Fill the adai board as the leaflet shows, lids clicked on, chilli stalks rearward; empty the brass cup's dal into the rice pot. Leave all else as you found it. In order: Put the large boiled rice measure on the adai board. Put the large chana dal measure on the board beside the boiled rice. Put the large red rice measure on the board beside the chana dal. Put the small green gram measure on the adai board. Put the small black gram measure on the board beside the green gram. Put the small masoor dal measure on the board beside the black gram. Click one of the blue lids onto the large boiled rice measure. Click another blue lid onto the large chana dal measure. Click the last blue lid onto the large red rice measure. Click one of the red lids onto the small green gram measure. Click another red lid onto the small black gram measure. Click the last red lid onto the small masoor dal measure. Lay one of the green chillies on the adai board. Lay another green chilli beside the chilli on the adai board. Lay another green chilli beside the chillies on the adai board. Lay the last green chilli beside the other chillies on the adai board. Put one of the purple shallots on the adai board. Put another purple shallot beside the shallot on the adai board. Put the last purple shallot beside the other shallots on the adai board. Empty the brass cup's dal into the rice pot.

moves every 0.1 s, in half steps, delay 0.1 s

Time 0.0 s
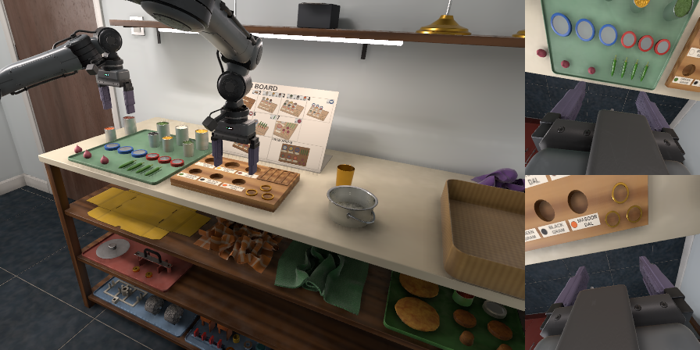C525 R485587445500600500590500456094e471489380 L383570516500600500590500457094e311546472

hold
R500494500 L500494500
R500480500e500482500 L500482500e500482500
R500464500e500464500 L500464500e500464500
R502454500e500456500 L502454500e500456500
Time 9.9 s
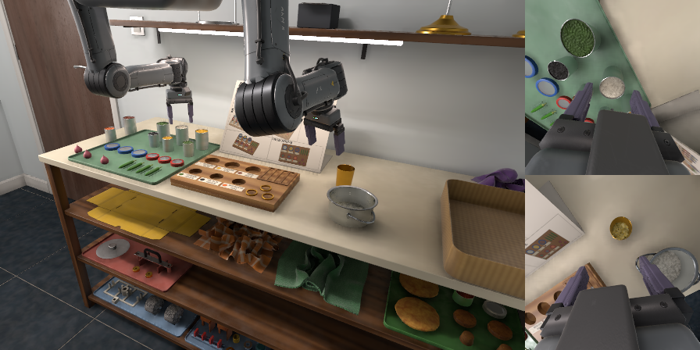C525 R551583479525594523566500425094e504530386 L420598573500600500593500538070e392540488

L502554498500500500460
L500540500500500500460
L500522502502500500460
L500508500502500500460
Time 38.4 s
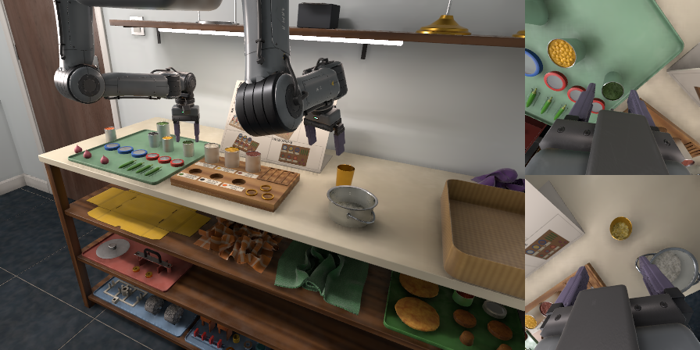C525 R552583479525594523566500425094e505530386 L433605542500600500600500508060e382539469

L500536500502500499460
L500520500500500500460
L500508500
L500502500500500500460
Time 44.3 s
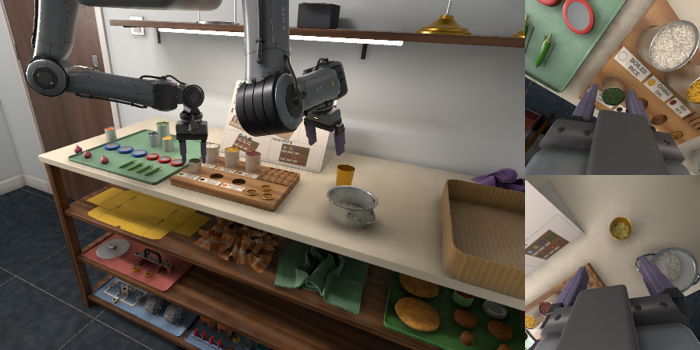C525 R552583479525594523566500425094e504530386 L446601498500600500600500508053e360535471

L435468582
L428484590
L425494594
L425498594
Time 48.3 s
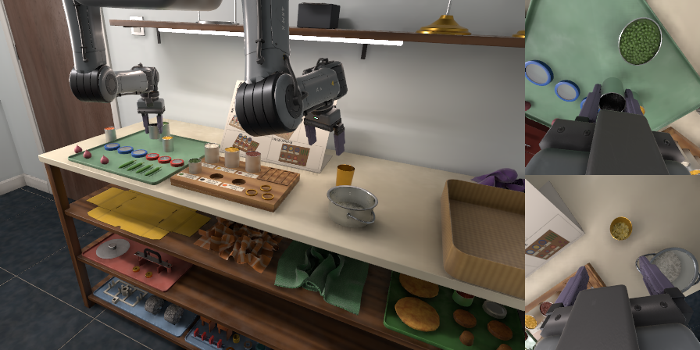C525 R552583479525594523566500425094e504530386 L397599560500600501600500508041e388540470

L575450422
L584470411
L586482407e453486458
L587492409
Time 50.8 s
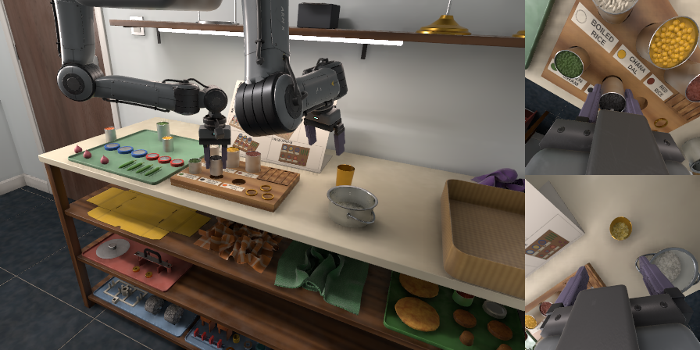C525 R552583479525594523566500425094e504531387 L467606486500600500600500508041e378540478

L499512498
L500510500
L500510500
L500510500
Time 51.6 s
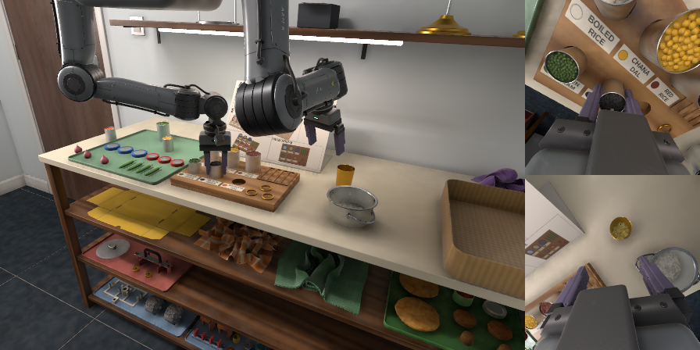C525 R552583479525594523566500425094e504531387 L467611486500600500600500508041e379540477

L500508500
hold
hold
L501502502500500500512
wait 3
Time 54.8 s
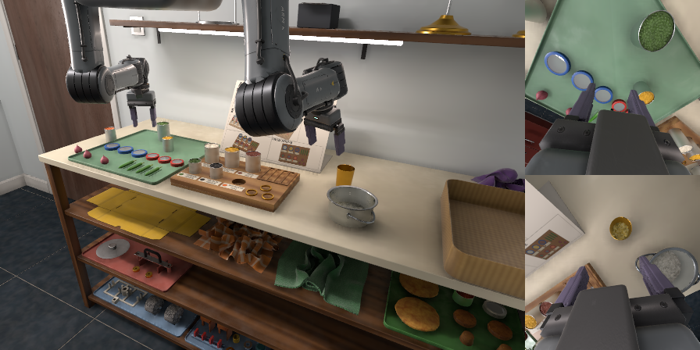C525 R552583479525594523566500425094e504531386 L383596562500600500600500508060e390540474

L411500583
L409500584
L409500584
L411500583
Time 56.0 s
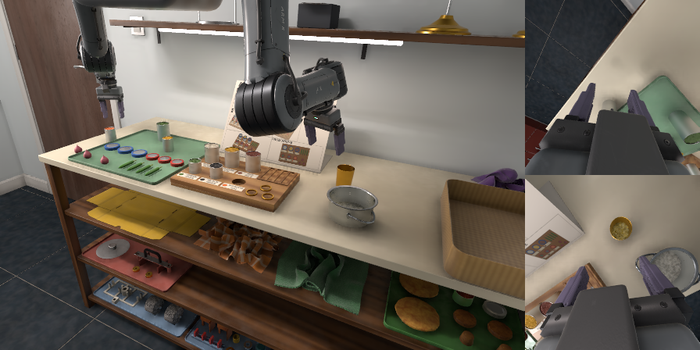C525 R552583479525594523566500425094e504531386 L339602603500600500600500508060e372527521

hold
hold
hold
B494497500
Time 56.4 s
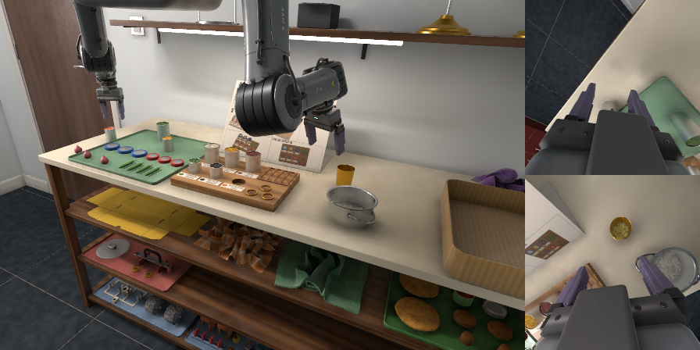C525 R552583479525594523566500425094e504531387 L339603603500600500600500508060e372527521

B483489500
B471481500
B463476500
B463475500
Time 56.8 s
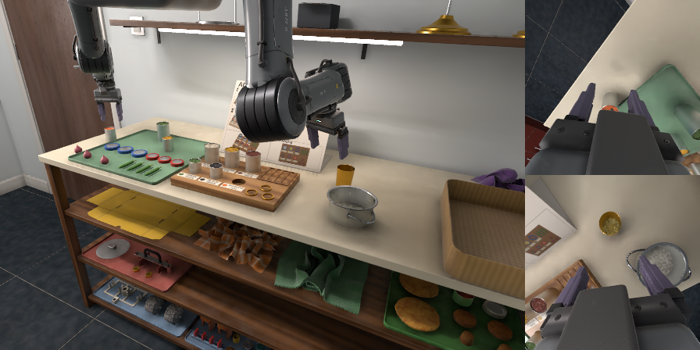C525 R553583466526594523566500425094e506531374 L341603589500600500600500508060e374528508

B470480500
B484490500
hold
hold
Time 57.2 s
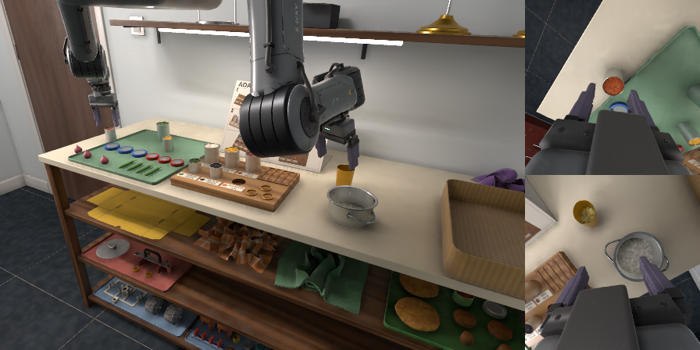C525 R555583455525594523566500425094e507530363 L342603579500600500600500508060e375528497

hold
hold
hold
hold
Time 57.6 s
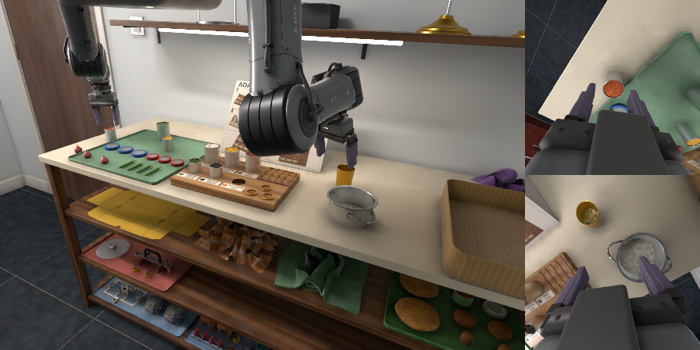C525 R554583456525594523566500425094e507531364 L342603580500600500600500508060e375528498

hold
hold
L503518501
L504536500
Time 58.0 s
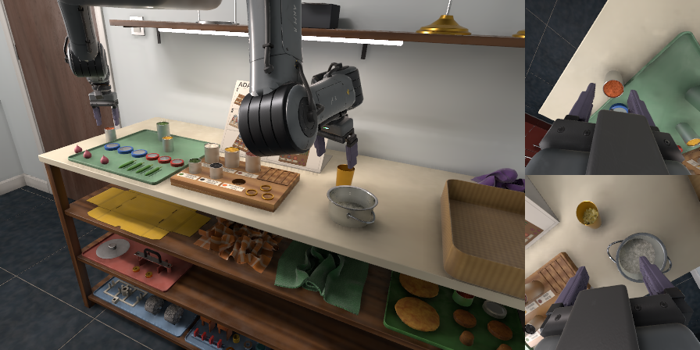C525 R554583456525594523566500425094e507531364 L342604580500600500600500508060e375527498

L503546501
L501548502500500500460
L499534503500500500460
L500518500500500500460
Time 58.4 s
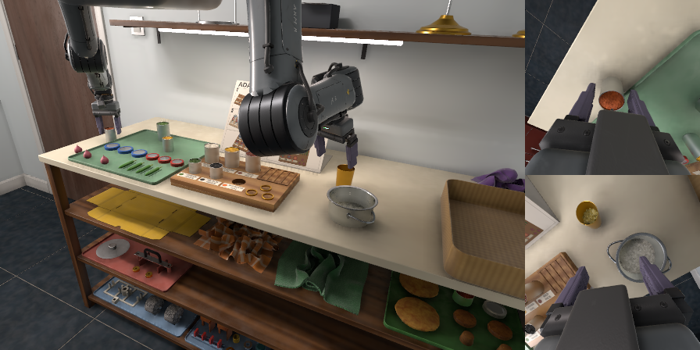C525 R554583456525594523566500425094e507531364 L342613580500600500600500508060e374525501

hold
L500502500501500502460
L500500500501500502460
L500500500500500500490
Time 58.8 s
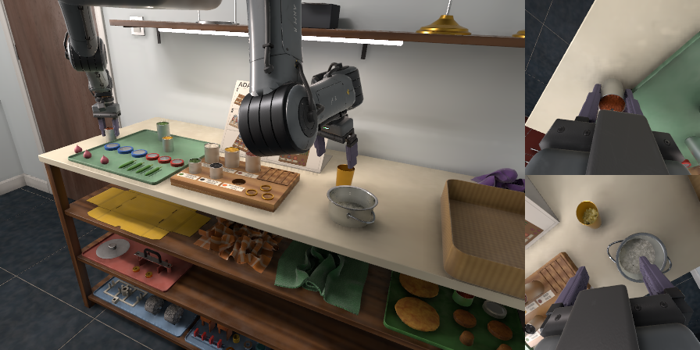C525 R554583456525594523566500425094e507531364 L342614580500600500600500508041e373524502

L500500500500500500490
L500500500500500500490
hold
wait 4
L502480499
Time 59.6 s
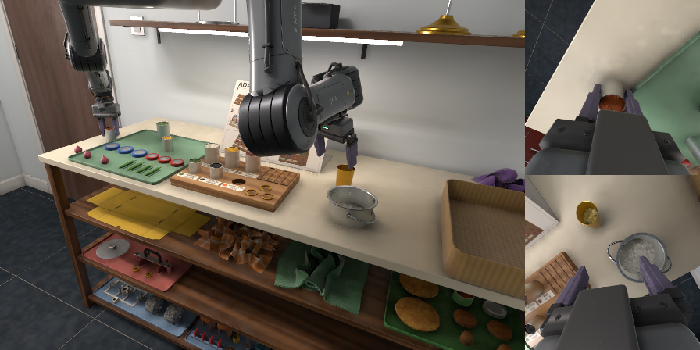C525 R554583456525594523566500425094e507531364 L342614580500600500600500508041e373524502

L510460493
L536452474
L563452452
L587466436
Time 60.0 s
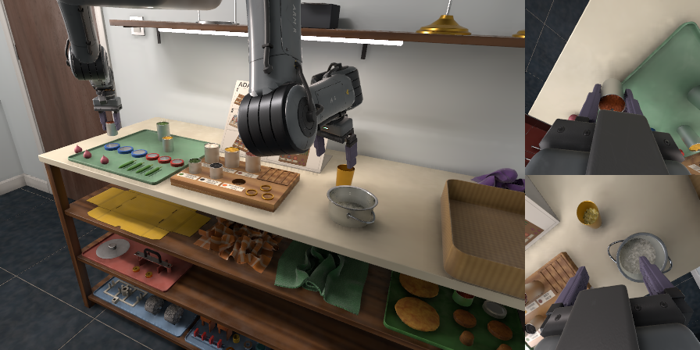C525 R554583456525594523566500425094e507531364 L350604575499600500600501508041e380532490

L595482430
L599490428
L599492428
L601494429
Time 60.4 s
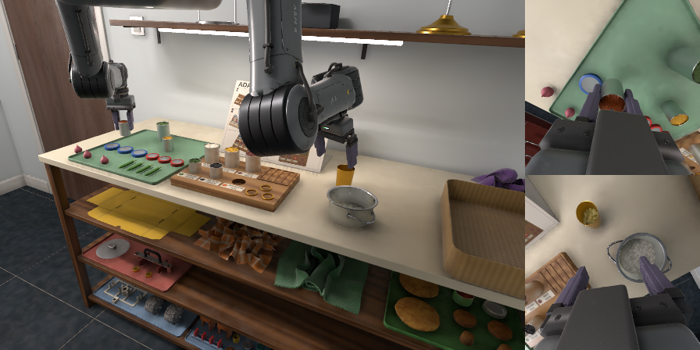C525 R554583456525594523566500425094e507531364 L371601559499600500600501508041e389539470

L601494429
L600492427
L599492428
L599494428
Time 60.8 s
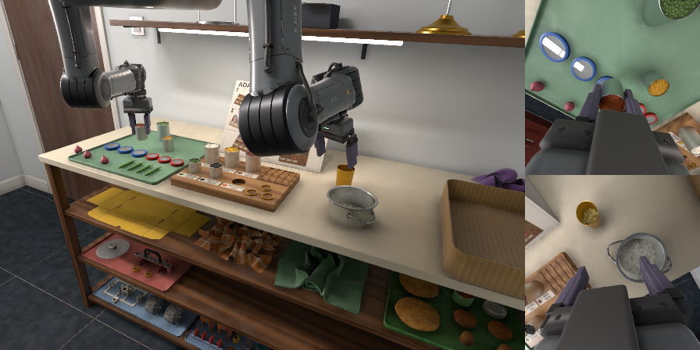C525 R554583456525594523566500425094e507531364 L393599543499600500600501508041e391540453

L600494430
L599492430
L598492431
L597492429
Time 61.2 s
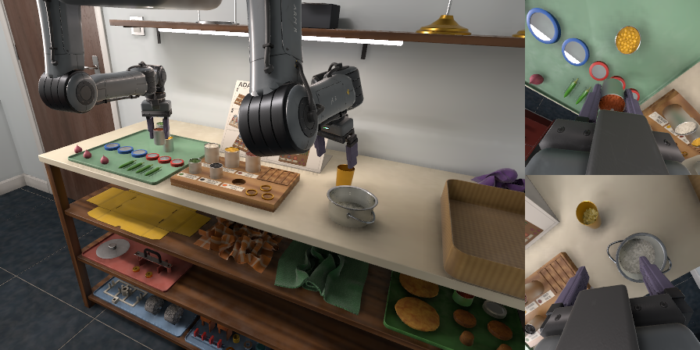C525 R554583456525594523566500425094e507531364 L415598528499600500600501508041e385539442

L599492428
L598492431
L598492431
L599492430
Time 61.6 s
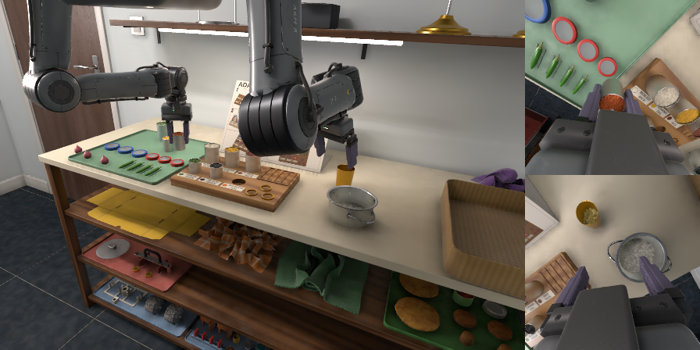C525 R554583456525594523566500425094e507531364 L437596512499600500600501508041e378538444

L598492431
L599492433
L600494432
L600496432
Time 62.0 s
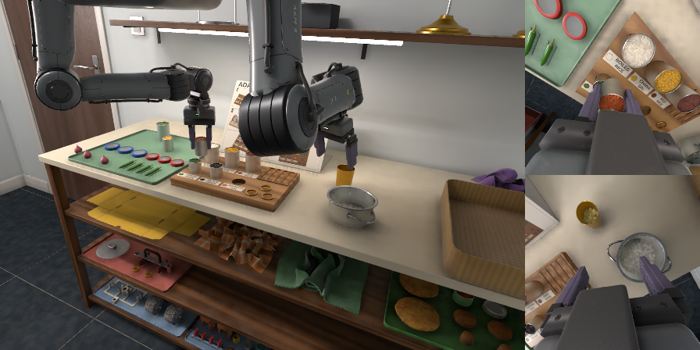C525 R554583456525594523566500425094e507531364 L456594498500600500600500508041e378539451

L599498433
L597510434
L590524439
L567540455
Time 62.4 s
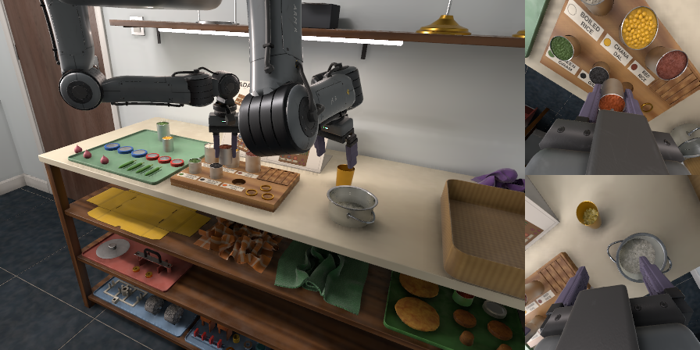C525 R554583456526594523566500425094e507530364 L480596481499600500600501508041e393540459

L541548474
L515538490
L504524498
L499514503
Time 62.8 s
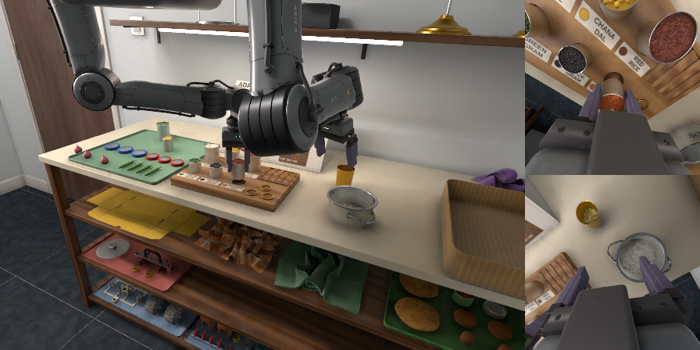C525 R554583456525594523566500425094e507531364 L485605477500600500600500508041e399540457

L500506500
L500502500
hold
hold
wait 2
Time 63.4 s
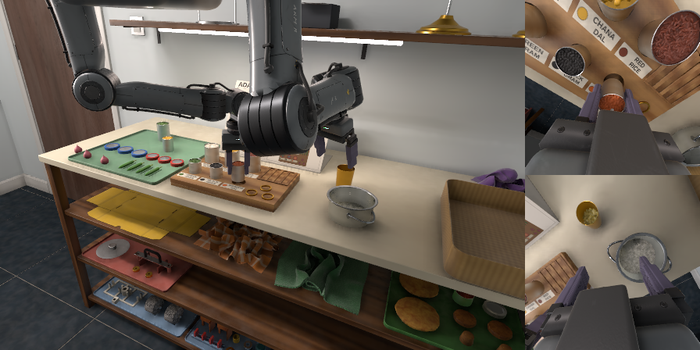C525 R554583456525594523566500425094e507531364 L485605477500600500600500508041e399540457

L500498504500498500500
L502496508
L503500505
L501506502
L500510500
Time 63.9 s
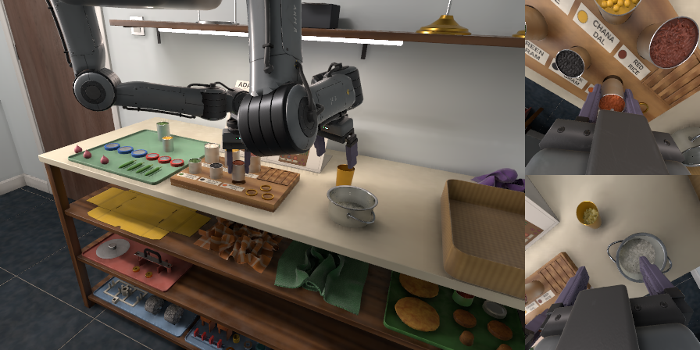C525 R554583456525594523566500425094e507531364 L485606478500600500600500509041e399540457

L500508500
L502508499
L500510500
L500512500
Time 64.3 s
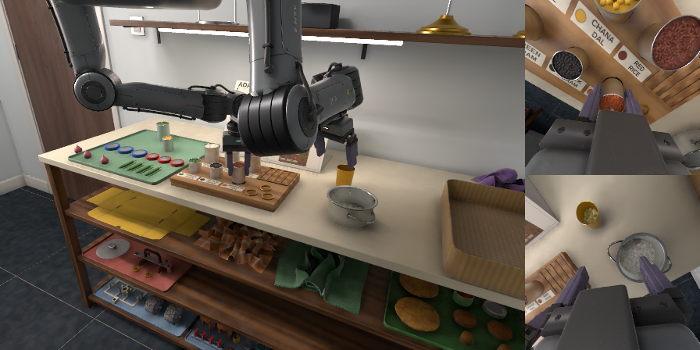C525 R554583456525594523566500425094e507531364 L486608478500600500600500509041e400540456

L500512500
L500510500
L500510500
L500510500
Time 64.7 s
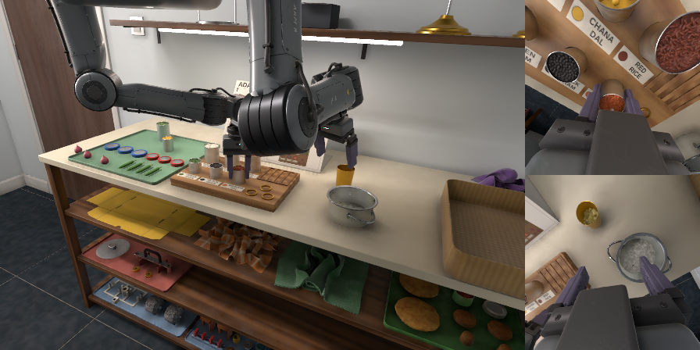C525 R554583456525594523566500425094e507531364 L485610478500600500600500509041e400540455

L500510500
hold
L500502500
hold
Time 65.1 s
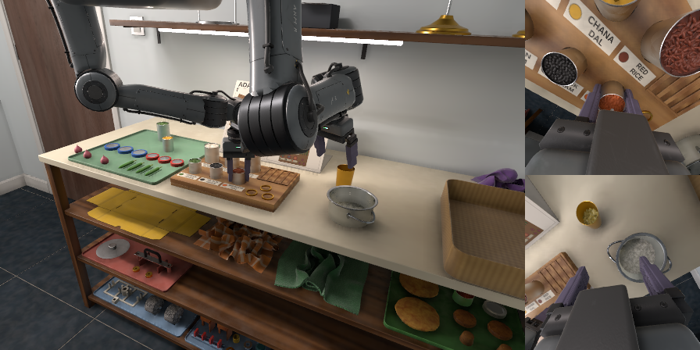C525 R554583456525594523566500425094e507531364 L485612478500600500600500509041e401540455

hold
L500502500500500500512
hold
hold
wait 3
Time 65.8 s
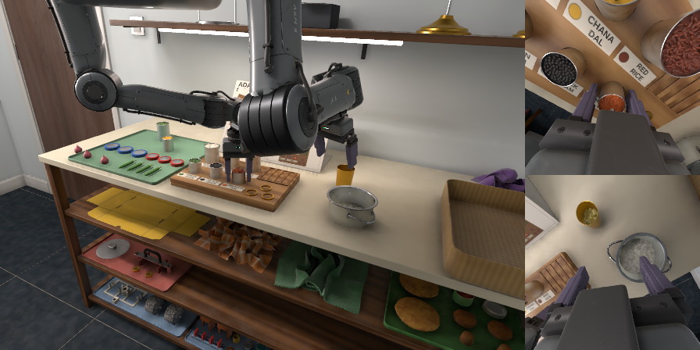C525 R554583456525594523566500425094e507531364 L485612478500600500600500509053e401540455

L501494502
L500476500
L495456503500498500520
L476436516500496500500
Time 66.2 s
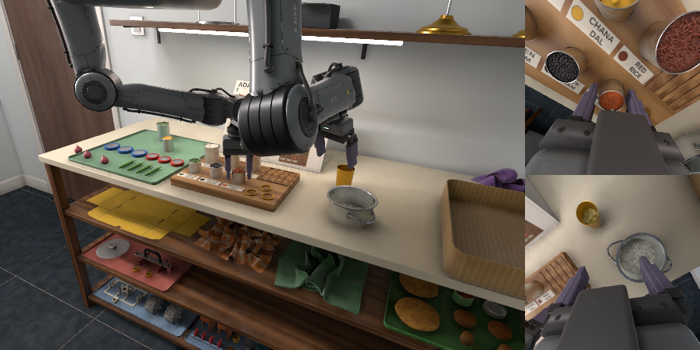C525 R555583456525594523566500425094e507531364 L485607478500600500600500510053e399540456

L454430529500494500500
L426446544500492500500
L407468556500490500500
L397486563501488502500
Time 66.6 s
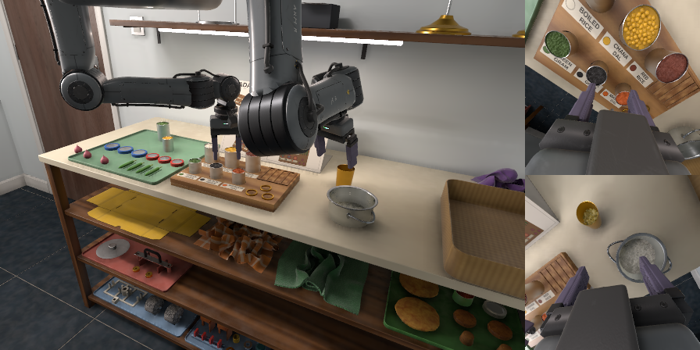C525 R554583456525594523566500425094e507531364 L470595487501600500599499516073e386540457

L396498565501488502500
L396504565500488500500
L397508563500486500500
L397508563501486502500
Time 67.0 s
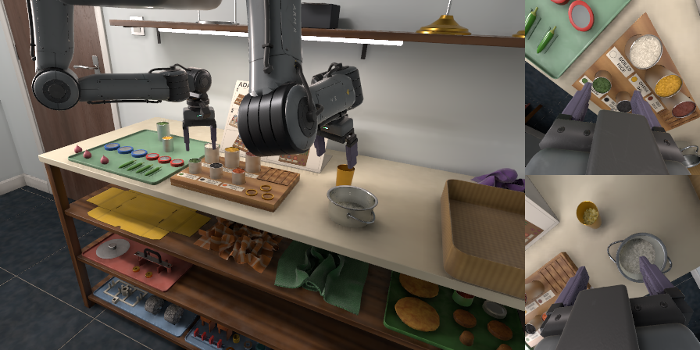C525 R554583456525594523566500425094e507531364 L450595500501600500597499524073e377539451

L396508565501488502500
L397508567501488502500
L398510565501488502500
L395510564501488502500
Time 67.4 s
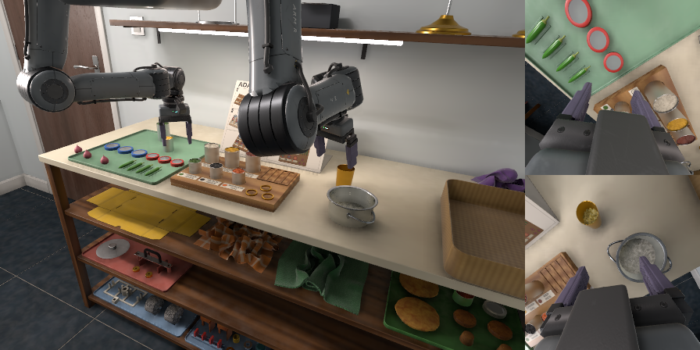C525 R554583456525594523566500425094e507531364 L425597516500600500594500534073e379537439

L395508564500486500500
L396508565500486500500
L398512565501488502500
L401518566501488502500
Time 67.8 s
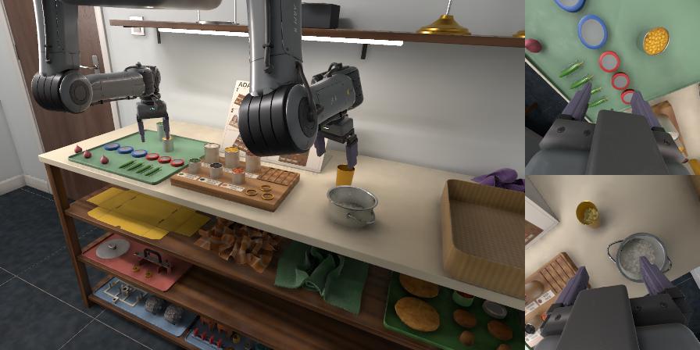C525 R555583456525594523566500425094e507531364 L402599530501600500590500543073e389539441

L407528560501488502500
L430540545501492502500
L459546526500496500500
L483538510
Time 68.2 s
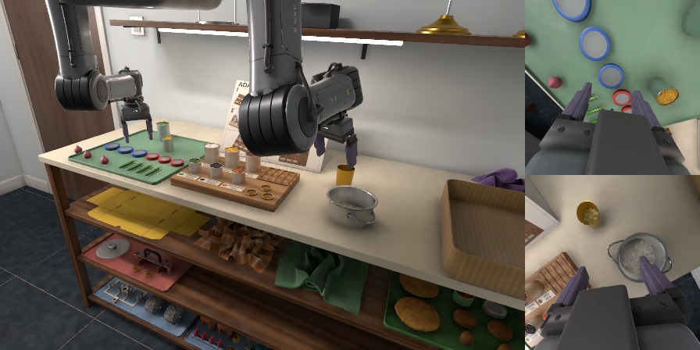C525 R554583456525594523566500425094e507531364 L386607540501600499587500549073e394540451

L495524504
L500512500
hold
L502500499
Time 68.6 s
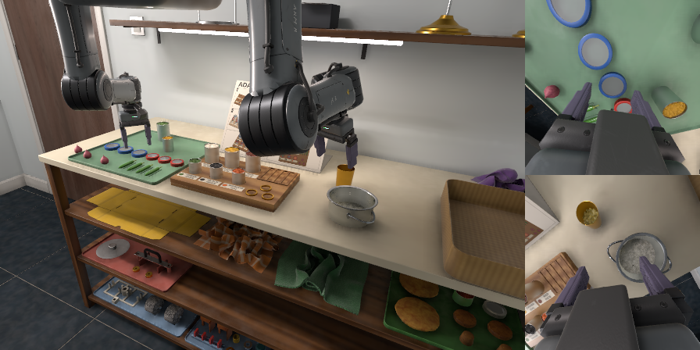C525 R554583456525594523566500425094e507531364 L385610540500600500587500549073e395540452

hold
L500502500
L502514499501498502500
L504526498
L504534498
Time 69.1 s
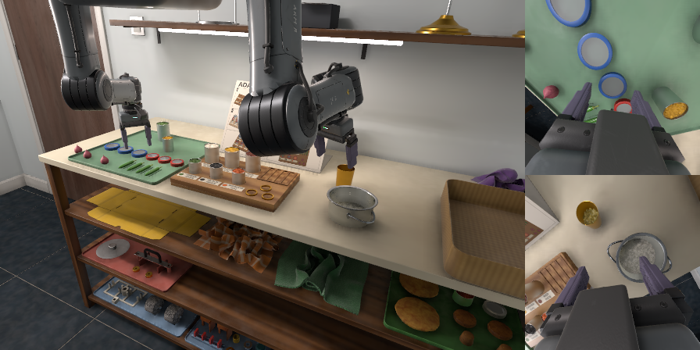C525 R554583456525594523566500425094e507531364 L386611540500600500587500549073e395540452

L502536499499500498460
L500526500500500500460
L501514502500500500460
L498506501500500500460
